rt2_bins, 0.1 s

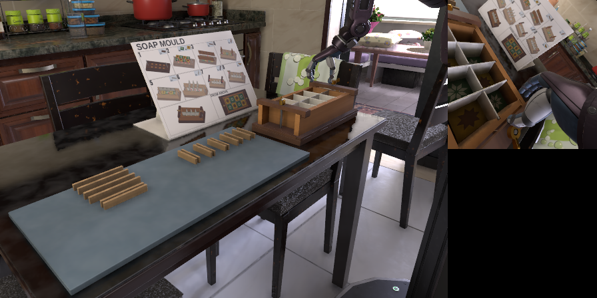R 56 -565 879, 0 0 -100, 78 -62 0, 48, tips 14 7 105, 18 67 105, 3 68 105, -10 68 102, -23 70 92. Base. Camera 719 471 1166, -27 -87 -42, -96 30 -1

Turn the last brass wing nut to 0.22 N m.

0 125 124 128 128 127 134 119 128 128 128 128 128 128 128 128 128 128 128 128 128 128 128 128 128 128
